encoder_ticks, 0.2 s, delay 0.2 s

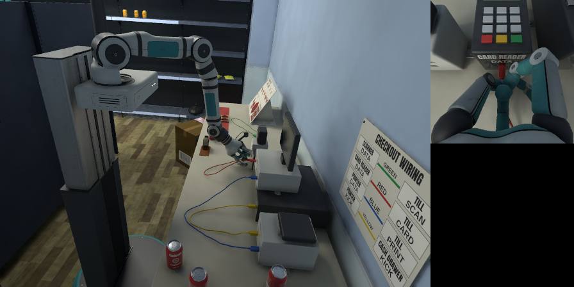R joints -38 84 86 44 -40 135, 614 286 35, 74 0 -67, -55 -59 -60, 32, tips 0 17 121, 19 -10 106, 19 26 143, 14 -17 88, -33 -11 143. Torso joints 981. Base. Camera 511 -938 760, -5 88 -46, 99 9 5
1619,3002,3028,2552,1591,3583,32,0,17,121,19,-10,106,19,26,143,14,-17,88,-33,-11,143,981,0,0,2048

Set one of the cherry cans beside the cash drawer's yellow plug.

1613,2979,3061,2551,1583,3593,37,0,19,118,19,-10,105,23,31,147,13,-17,93,-37,-12,146,981,0,0,2048
